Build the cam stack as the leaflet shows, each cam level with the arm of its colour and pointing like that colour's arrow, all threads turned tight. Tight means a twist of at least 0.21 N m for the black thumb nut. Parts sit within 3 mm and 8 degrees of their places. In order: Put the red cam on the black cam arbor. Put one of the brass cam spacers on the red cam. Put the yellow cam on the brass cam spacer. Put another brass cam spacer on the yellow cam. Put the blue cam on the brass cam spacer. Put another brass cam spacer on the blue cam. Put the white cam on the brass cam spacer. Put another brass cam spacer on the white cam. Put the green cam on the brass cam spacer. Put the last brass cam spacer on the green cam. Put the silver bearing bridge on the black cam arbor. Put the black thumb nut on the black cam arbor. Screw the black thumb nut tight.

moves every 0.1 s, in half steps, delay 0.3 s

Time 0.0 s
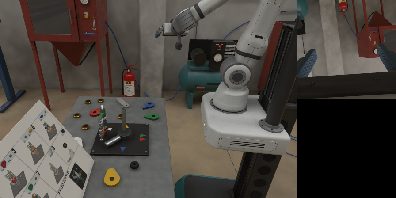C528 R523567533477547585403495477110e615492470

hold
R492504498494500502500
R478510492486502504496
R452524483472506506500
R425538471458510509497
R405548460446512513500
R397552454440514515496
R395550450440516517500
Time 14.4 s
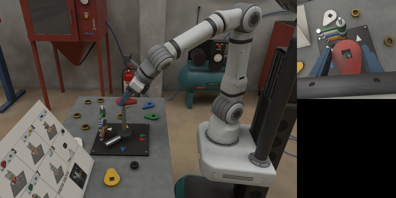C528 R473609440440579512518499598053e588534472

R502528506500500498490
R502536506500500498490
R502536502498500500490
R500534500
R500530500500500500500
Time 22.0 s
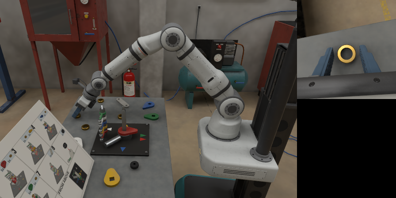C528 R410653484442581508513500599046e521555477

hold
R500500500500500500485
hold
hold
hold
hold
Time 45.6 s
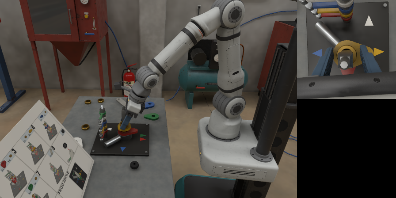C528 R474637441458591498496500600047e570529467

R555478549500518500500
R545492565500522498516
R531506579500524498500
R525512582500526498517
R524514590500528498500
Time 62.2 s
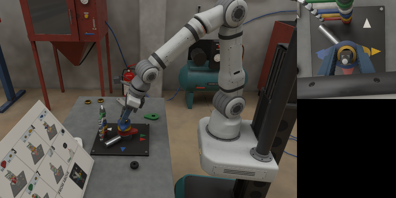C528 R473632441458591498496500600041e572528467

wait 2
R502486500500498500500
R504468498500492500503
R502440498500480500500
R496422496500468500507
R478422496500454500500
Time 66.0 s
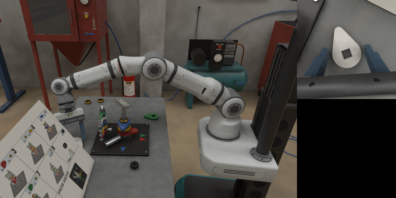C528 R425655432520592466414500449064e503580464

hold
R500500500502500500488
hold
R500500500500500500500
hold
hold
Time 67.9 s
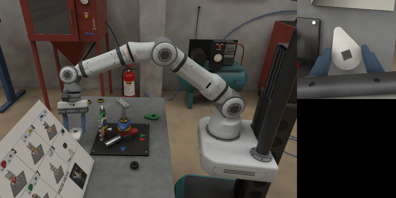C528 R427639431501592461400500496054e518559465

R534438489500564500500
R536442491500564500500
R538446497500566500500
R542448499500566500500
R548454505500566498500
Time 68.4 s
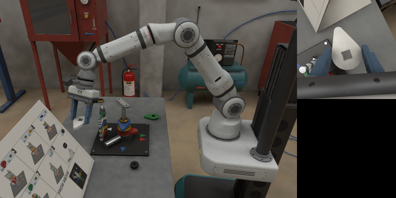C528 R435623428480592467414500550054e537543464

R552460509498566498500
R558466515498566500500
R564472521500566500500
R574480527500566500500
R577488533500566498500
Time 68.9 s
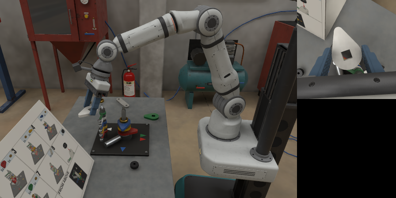C528 R448611429465592485459500591054e555534464

R583498539500564498500
R581504543500558500500
R565508535500544500500
R544506525498528500500
R520506510500514498500
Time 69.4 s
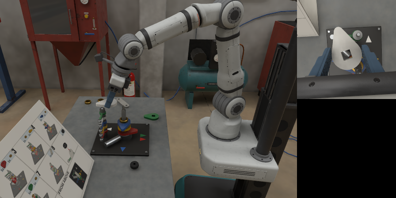C528 R466609437463593504508499600054e573528467

hold
hold
hold
hold
R500508500498500500500
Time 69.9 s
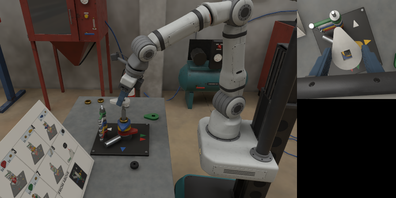C528 R473610441464593511526499597054e577528468

R500520502498500500490
R500530502
R500534500
R500532500
R502528500
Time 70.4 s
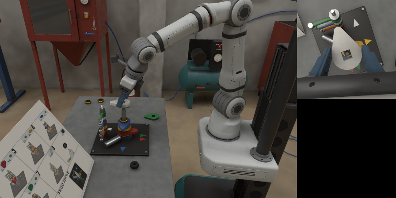C528 R473613442464593510526500597053e576528468

R502526500
R500528500
R500538500
R500546500
R500540500
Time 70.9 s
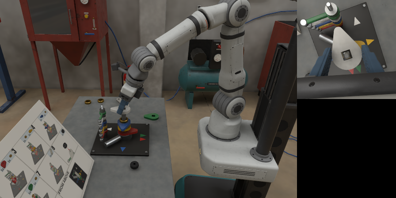C528 R473621442464593510526500597053e574528467

R500526500
R500510500
hold
hold
hold
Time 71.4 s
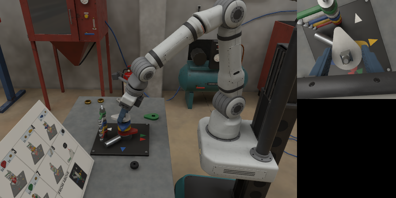C528 R473629442464593510526500597053e570529466

R500500500500500500512
hold
hold
hold
hold
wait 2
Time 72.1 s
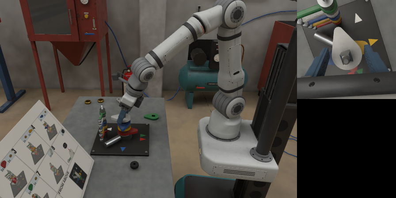C528 R473629442464593510526500597065e570529466

hold
R502484500
R504466500
R504442504
R496430512500500502497
R479442532
R461464549502498502497
R441498569
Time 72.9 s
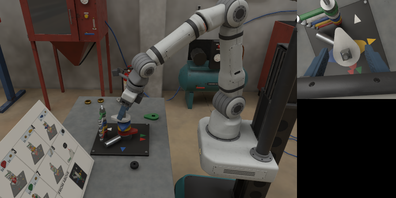C528 R474621442464593510526500597065e575528468

R429518581502496502500
R424528589500496502500
R426530589500496504497
R430534589502496504500
R432536591502496504500
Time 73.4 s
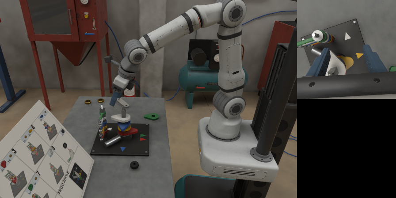C528 R461617457462592509524500597060e566530470

R434536593502496504500
R436538595502496504500
R440538595502496504500
R442540595500496504500
R444540597500496504500
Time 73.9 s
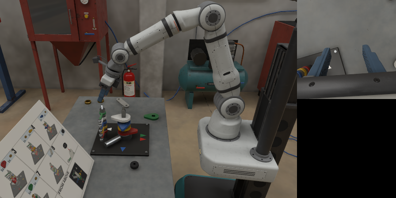C528 R444626479460591508520500598057e551535475

R444540597502494504500
R444540595
R446542591502496504500
R447550581
R451554565500496502500
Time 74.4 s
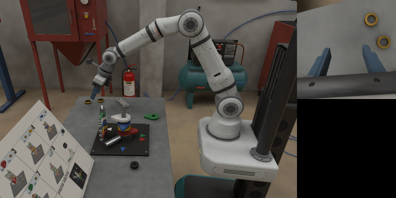C528 R428637505457590507516500599057e535544485

R461548539500498502500
R476536518
R490518506
R496506502
hold
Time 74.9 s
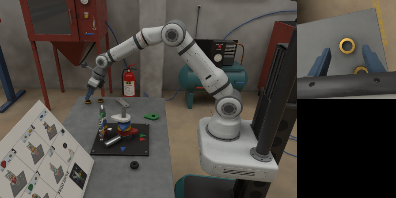C528 R417649519455589506513500599057e524555494

hold
hold
R496506496500500500497
R492512496500500500492
R490520496
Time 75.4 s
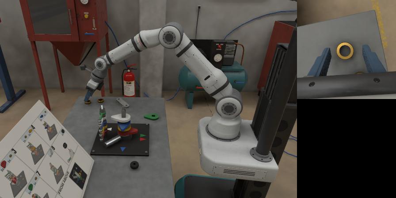C528 R416650519455589506514500599057e523556494

R494524498500500500494
R498522498
R498514498
R500506500
R500502500
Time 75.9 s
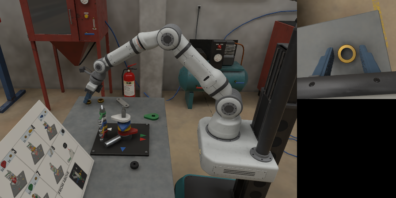C528 R414654519455589506514500599046e520558494

hold
R500498500500500500486
hold
hold
hold
hold
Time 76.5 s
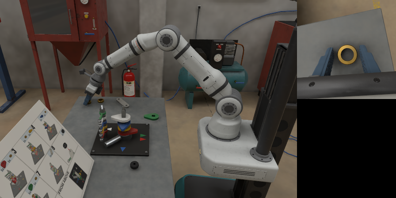C528 R414655518455589506514500599046e520559494

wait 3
R502486498
R506466494
R514436482500498500500
R525418466500496500500
R539416445502496500500
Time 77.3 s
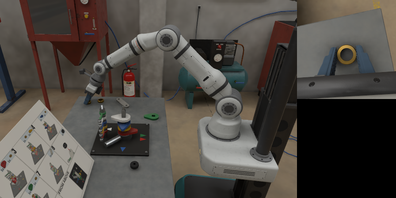C528 R414654518455589506514500599033e521558493

R553428429502494500500
R561440417500494500500
R563446415498494500500
R564450411500494500500
R566454411500494500500
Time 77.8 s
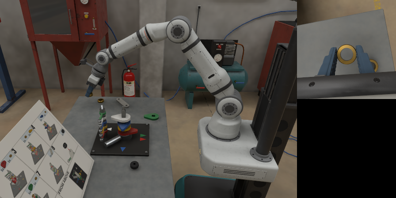C528 R423636506455589505510499600033e535544485

R566456409500494500500
R568458411498494498500
R568460409500494498500
R568462409500494498500
R568464407500494500500
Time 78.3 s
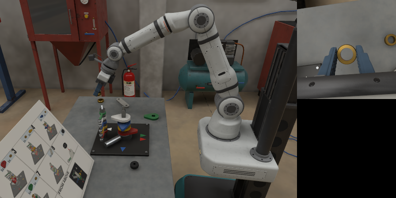C528 R440624485454589503505499600033e554534476

R570466407498494500500
R570470407498494500500
R570472407500494498500
R568476409500494498500
R561478417500494500500
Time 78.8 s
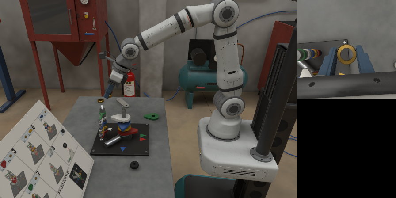C528 R457615462454589501500499600033e572528471

R547484437
R531490459
R514496478
hold
hold
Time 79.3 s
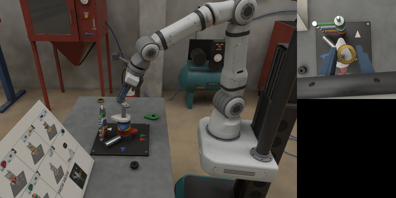C528 R473610442454589499496499600033e583527471

hold
R500512500498498498500
R500524502498498498492
R500536502
R500538500
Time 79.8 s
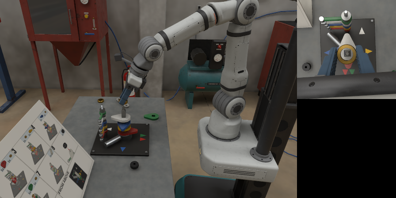C528 R473611441455589498495500600033e583527471

R500534500
R500530500
R500532500498500500504
R500538500
R500536500
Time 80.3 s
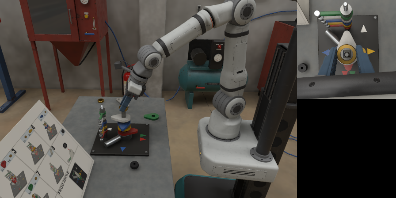C528 R473619441455589498495500600033e580527470

R500526500
R500514500
hold
hold
R500500500500500500514
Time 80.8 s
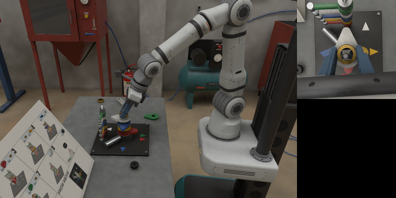C528 R473626441455589497495501600033e576528469

hold
hold
hold
hold
hold
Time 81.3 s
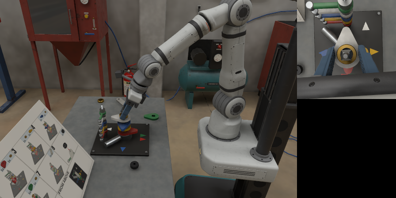C528 R473626441455589497495501600047e576528469

R512492502500510500500
R526484504500520498504
R548474513500538498500
R560474523500552496511
R557486541500564496500
R547504555498570496512
R535518563498572496500
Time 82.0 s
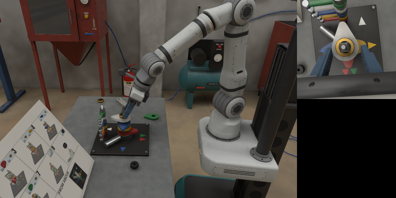C528 R480623443456590505514501599055e583527471

R533524567498570496513
R533528567498570496500
R533532569496570498510
R535534567496570498500
R535538569496570498504
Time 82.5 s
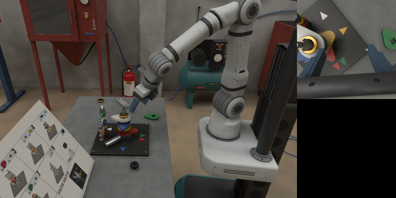C528 R490625457470591527566500575082e584527471

R537548569496570498500
R537558571496568498500
R533570565498556498500
R527576556498542500500
R517566540498524500500
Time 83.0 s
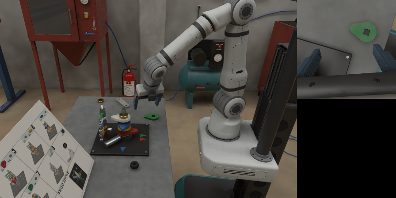C528 R499635474491593536597500523094e578527471

R508546524500510500500
R502522510500502500500
hold
hold
hold
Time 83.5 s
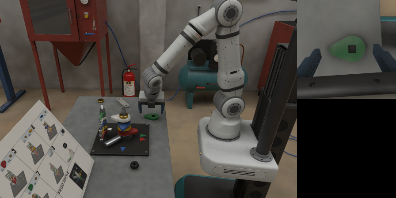C528 R504650485501593536600500497094e568529471

hold
R500506502
R500512506500500500493
R502520506
R502522506500500500491
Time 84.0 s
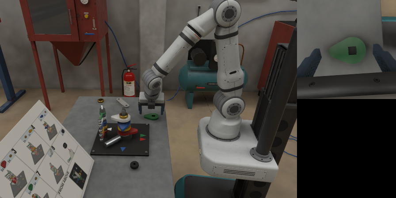C528 R504650485501593536600500497094e568529472

R502518502
R500512502
hold
hold
hold
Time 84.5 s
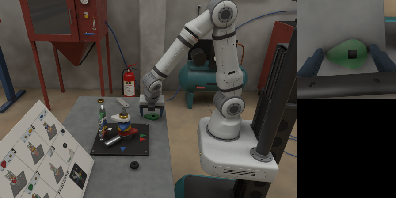C528 R504655487501593536600500497085e564530472

R500498500500500500488
hold
R500500500
hold
hold
hold
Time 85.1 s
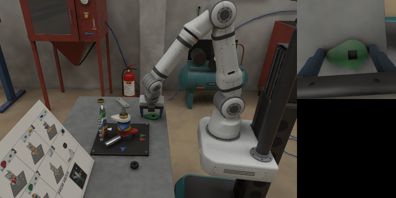C528 R504655487501593536600500497075e564530472

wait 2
R498488496500492500500
R494470494500482500500
R490444488500464500500
R486426484502448500500
R482418480502438500500
R480422476500434500500
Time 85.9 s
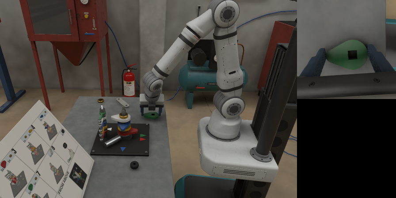C528 R502648485495593535599500514075e570529472

R478434474500432500500
R478444472500432500500
R477454468500432500500
R477464468500432498500
R477472466500432498500
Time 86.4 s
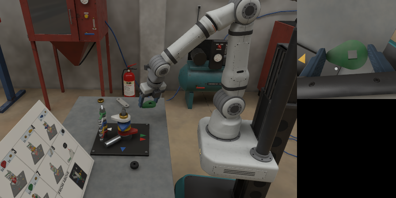C528 R498632479478593528579500561075e588526473

R477474466500432500500
R479474464500432500500
R481474466502432500500
R479474464502432500500
R481474464500432500500
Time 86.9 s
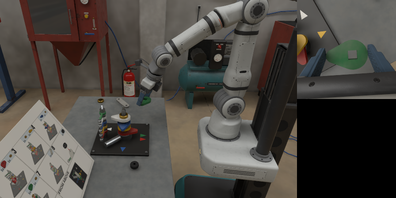C528 R492624470466594509526500596075e594526474

R481476464500432500500
R483476466500430500500
R483476464500430500500
R483476464500432498500
R483478464502432498500
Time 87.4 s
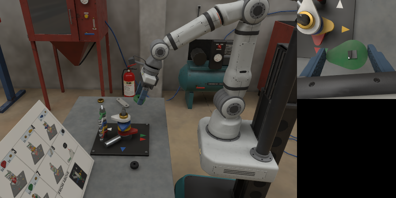C528 R488618461466593491474500597075e593526474

R483480464502432500500
R483482462500430500500
R483482462500432500500
R481484460500432500500
R483486460500432500500
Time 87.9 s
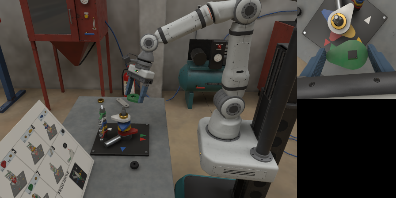C528 R483613452477594474425500566075e584527473

R481490460500434500500
R481494462500440500500
R485498470500454500500
R490500480500470500500
R496498492500486500500
